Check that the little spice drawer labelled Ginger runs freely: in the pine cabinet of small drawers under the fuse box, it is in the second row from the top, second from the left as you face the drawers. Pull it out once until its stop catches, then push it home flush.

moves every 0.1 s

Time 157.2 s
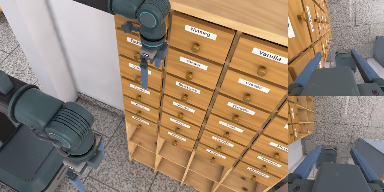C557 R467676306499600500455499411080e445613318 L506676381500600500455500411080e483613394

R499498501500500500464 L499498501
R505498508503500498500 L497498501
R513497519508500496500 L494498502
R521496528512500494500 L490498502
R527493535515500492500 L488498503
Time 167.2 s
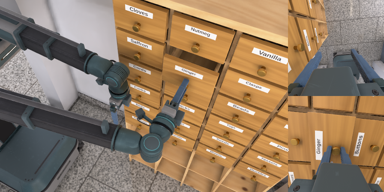C557 R532683379545501589500600499023e481682333 L478745388500600500455500411080e456682401

R476497455 L499498500
R476497455
R476497455
R477497457
R480497463
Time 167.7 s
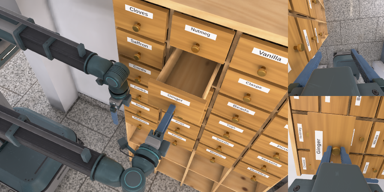C557 R520683355545501589500600499023e470682313 L478745388500600500455500411080e456682401

R483497469
R487497477
R490497483
R493497488
R494497491
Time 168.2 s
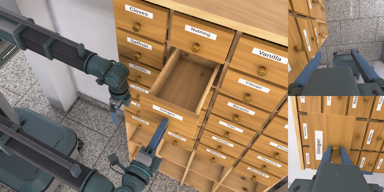C557 R515683345545501589500600499023e465682302 L478745388500600500455500411080e456682401

R495497493
R496497495
hold
hold
R502497506
R508497518
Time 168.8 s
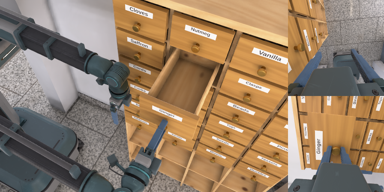C557 R515683345545501589500600499023e465682302 L478745388500600500454500411080e456682401

R516497535
R522497545
R523497548
R523497547
R522497547 L499498500
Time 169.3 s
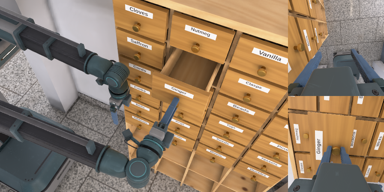C557 R526683366545501589500600499023e474682320 L478745388500600500455500411080e456682401

R522497546
R519497540
R516497534
R512497526
R509497520
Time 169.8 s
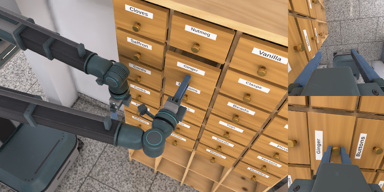C557 R536683386545501589500600499023e483682338 L478745388500600500455500411080e456682401

R506497514
R504497510
R502497507
R501497505
hold
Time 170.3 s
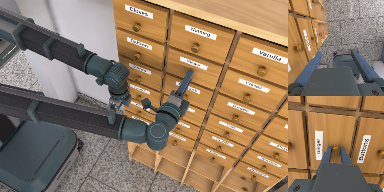C557 R538683390545501589500600499023e485682341 L478745388500600500454500411080e456682401

hold
R501497505500500500512
hold
hold
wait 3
R498498498500500500540
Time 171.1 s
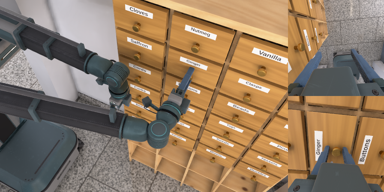C557 R538683391545501589500600499035e486682342 L478745388500600500455500411080e456682401

R494498490500500500540 L499499500
R489498480500500500531
R483498470
R480497464
R480497464 L499498500
